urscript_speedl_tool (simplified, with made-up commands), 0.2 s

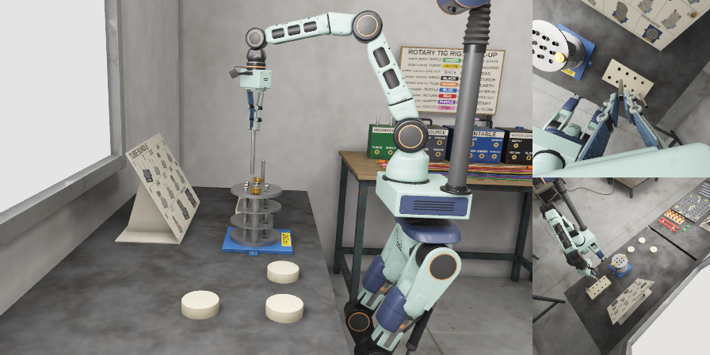R -35 189 1576, -1 100 0, -69 0 72, 13. Base. Camera 1360, 1 23 97, 100 -4 0

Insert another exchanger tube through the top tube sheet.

speedl(in_tool([0.119, -0.188, -0.060, 0.00, 0.00, 0.00]), a=5)
rq_move(255)
set_base([0.000, 0.000, 0.00])
